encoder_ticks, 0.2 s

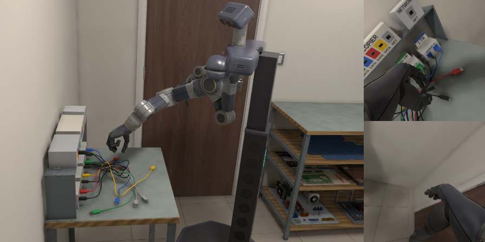R joints 27 5 -3 128 14 -98 -17, 390 -279 134, 0 0 -100, 100 0 0, 96, tips 15 -12 123, 21 106 124, 4 106 125, -13 107 122, -28 104 102. L joints -17 62 93 104 -26 -88 -77, 442 411 106, 0 -3 -100, -99 -16 0, 21, tips 15 -29 124, 24 -65 125, 6 -65 125, -10 -40 66, -21 -39 60. Torso joints 662. Base. Camera -224 1760 834, 26 -90 -36, -95 -30 8
2354,2104,2009,3506,2212,933,1856,96,15,-12,123,21,106,124,4,106,125,-13,107,122,-28,104,102,1859,2755,3106,3233,1754,1051,1173,21,15,-29,124,24,-65,125,6,-65,125,-10,-40,66,-21,-39,60,662,0,0,2048

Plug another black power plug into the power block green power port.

2354,2104,2009,3506,2212,933,1857,96,15,-12,123,21,106,124,4,106,125,-13,107,122,-28,104,102,1887,2726,3102,3202,1788,1006,1104,21,15,-29,124,24,-64,125,6,-65,125,-10,-40,66,-21,-39,60,662,0,0,2048
